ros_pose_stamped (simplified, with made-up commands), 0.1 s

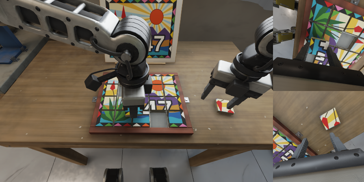R 321 -258 64, 0 1 -100, -48 -88 -1, 66. L 304 5 67, 0 1 -100, 100 5 0, 51. Base. Head -1 53. Camera 114 -2 388, 61 -1 -80, -2 -100 0
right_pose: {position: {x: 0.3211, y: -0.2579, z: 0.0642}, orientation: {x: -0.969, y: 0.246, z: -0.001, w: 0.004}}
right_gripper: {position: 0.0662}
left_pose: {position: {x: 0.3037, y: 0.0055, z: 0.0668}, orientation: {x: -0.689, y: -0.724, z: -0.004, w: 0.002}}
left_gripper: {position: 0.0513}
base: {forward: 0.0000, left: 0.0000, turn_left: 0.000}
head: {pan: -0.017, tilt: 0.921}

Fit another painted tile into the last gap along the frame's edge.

right_pose: {position: {x: 0.3261, y: -0.2937, z: 0.0568}, orientation: {x: -0.986, y: 0.169, z: -0.001, w: -0.001}}
left_pose: {position: {x: 0.2950, y: -0.0309, z: 0.0632}, orientation: {x: -0.699, y: -0.715, z: -0.001, w: -0.001}}
left_gripper: {position: 0.0463}
